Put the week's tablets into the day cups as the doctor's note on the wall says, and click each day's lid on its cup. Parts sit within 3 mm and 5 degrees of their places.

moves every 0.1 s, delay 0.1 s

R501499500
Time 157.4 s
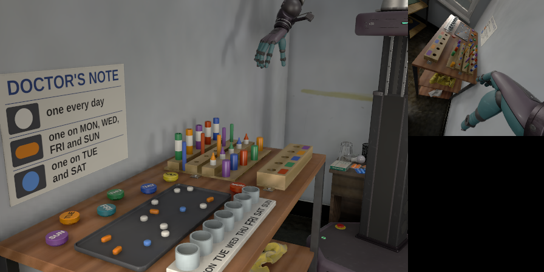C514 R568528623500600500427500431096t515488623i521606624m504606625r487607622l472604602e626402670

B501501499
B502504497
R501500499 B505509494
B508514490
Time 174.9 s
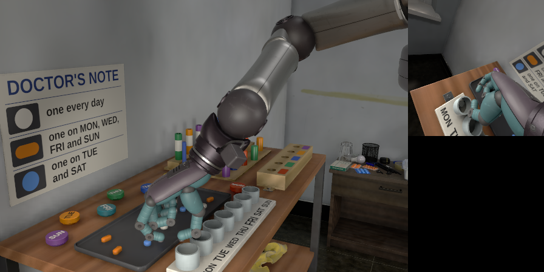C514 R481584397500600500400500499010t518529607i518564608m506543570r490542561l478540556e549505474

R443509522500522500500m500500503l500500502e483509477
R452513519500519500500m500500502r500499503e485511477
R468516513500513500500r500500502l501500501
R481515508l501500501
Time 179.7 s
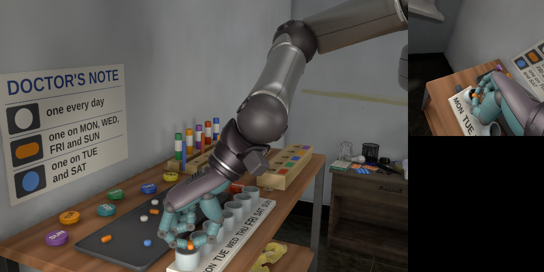C514 R493586393500600500400500494001t518535606i519556608m507544565r490542557l478541552e551507476

R500496504t500491500i499511500m500500502r500500502l500500502
R497492510t500493502i499509500m500499506r500498503
R492490523500501501500t500497500m500500506r500497504l501497503
R486492536m500500506r500498504l501498503e515485519
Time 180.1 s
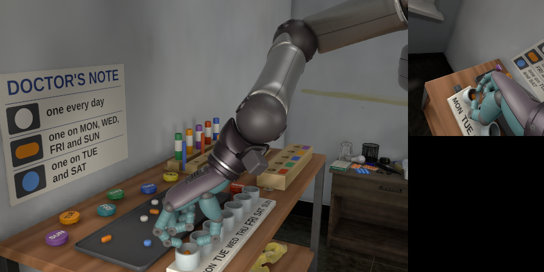C514 R493585394500600500400500494014t518526607i517567608m507543569r490541560l478541554e552505477

R481496549500502500500r500500502l501499503e520484523
R478501558m500500503r500500502e523484524
R477507561500502500500r500500502l500500502
R478513559500502500500
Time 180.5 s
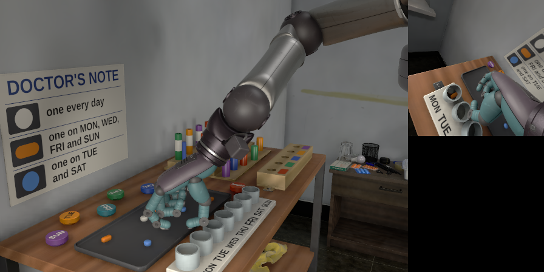C514 R488584407500600500400500496014t518527606i517568608m507544573r490539563l479539557e557501483

R482520549r500501501e514498510
R486525536500502500500r500501501l500500501
R492525521r500501501
R497521511500501501500
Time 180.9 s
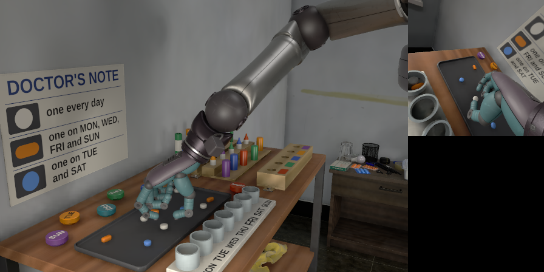C514 R481591425501600500400501498014t518527606i517568608m507544574r490540565l479539559e562500486

hold
R501506501
hold
hold
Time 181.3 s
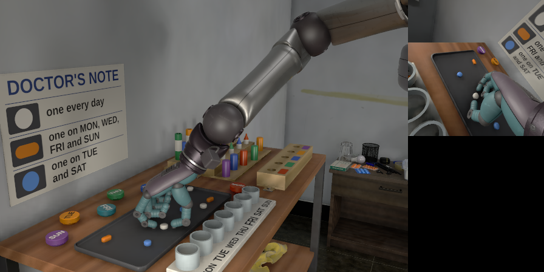C514 R480595427500600500400500498014t518527606i517568608m507544574r490540566l479539559e563502486

hold
Rt500505500i500495500
hold
hold
Ri501496500
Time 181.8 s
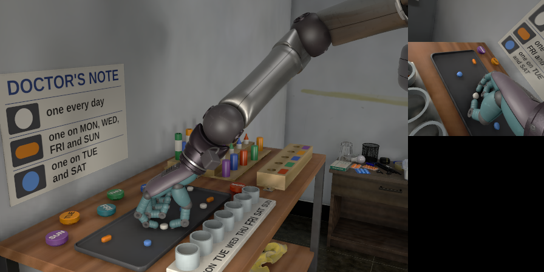C514 R480595427500600500400500499009t518530606i518564607m507544574r490540566l479539559e563503486

Rt500501500i501496500
Rt500502500i501496500
Rt500503500i500496500
Rt500500499i500499499
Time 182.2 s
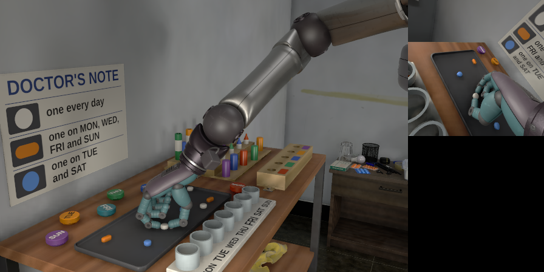C514 R480595427500600500400500499004t518532606i519560608m507544574r490540566l479539559e563502486

Rt500502498i500498498m500500497r500500497l501501498
hold
R501495500t500504499i500497499m500500497r500500497l501500497
R501488499m500500497r500500497l500500498
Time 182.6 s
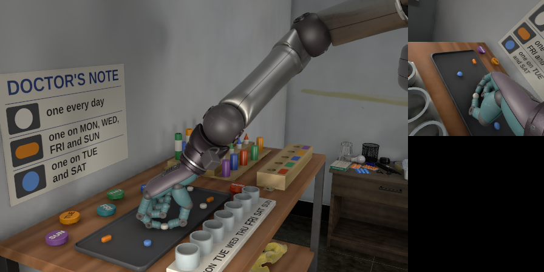C514 R480595427500600500400500499003t518533605i518559607m507544572r490540563l479539558e563503486

R506479493500499500500m500500497l500500498e500487504
R514470482500498500500i501496499m500500497r500500497l500500498e500486504
R525470469m500500497l500501498e501492503
R534476457500497500500e498501498
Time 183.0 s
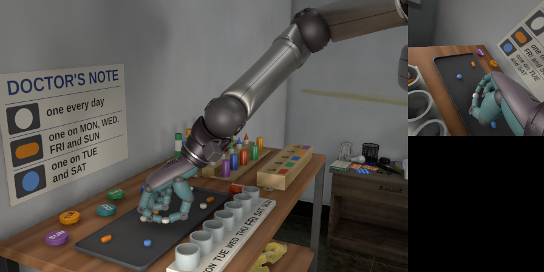C514 R482590425500600500400500498003t517533606i518559608m507544568r491540560l479539555e563499487

R538487452500497500500i500496498m500500497r499501498l500501498e495510494
R537495452500497500500e493516491
R530500462500498500500
R522504472i501496498m500501500r500502499
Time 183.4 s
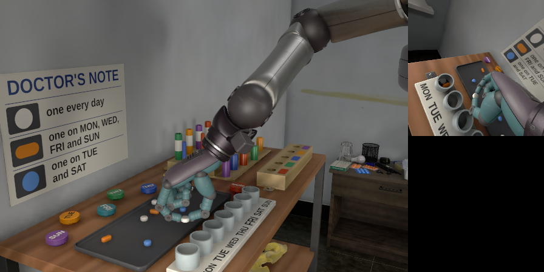C514 R494584409500600500400500494003t517533606i518559608m507544564r490541558l478541552e562502485

R514505483
hold
hold
hold
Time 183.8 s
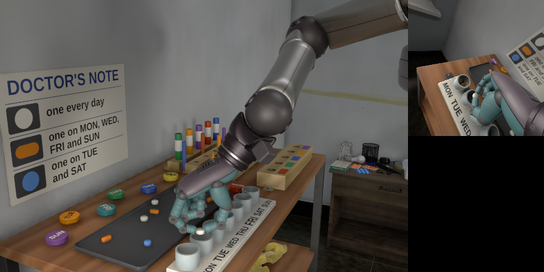C514 R498586403500600500400500494003t517533606i518559608m507545565r490543557l478541552e560505484

hold
R501501500t500502499i500497498
Rt500501500i500499500
R501502500t500499500i500501500
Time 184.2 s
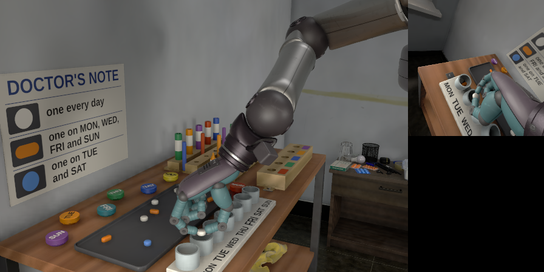C514 R498586403500600500400500494004t517533606i518559608m507545565r490543557l478541552e560505484

R500500500t500496501i500503500
R497496501500499500500t500494502i500507500m500500502r500499501l500500501
R491491503500498500500t500496500i499506500m500499505r500498503l501498503
R477490507500495500500m500499507r500499503l500499505e493484500
